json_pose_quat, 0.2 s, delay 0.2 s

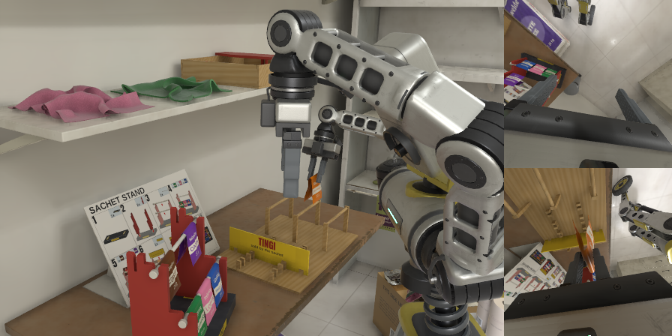R 218 -552 273, 21 33 -92, -87 50 -2, 20. L 339 219 543, 0 0 -100, 0 100 0, 110. Base. Camera 374 902 774, 3 -95 -31, -100 -4 1
{"right": {"position": [0.218, -0.552, 0.273], "rotation": [0.176, -0.492, 0.847, 0.093], "gripper": 0.020}, "left": {"position": [0.339, 0.219, 0.543], "rotation": [0.000, 0.000, 1.000, 0.000], "gripper": 0.110}, "base": [0.000, 0.000, 0.000]}

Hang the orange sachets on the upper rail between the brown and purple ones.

{"right": {"position": [0.290, -0.469, 0.323], "rotation": [0.191, -0.536, 0.818, 0.082], "gripper": 0.017}, "left": {"position": [0.339, 0.219, 0.542]}}
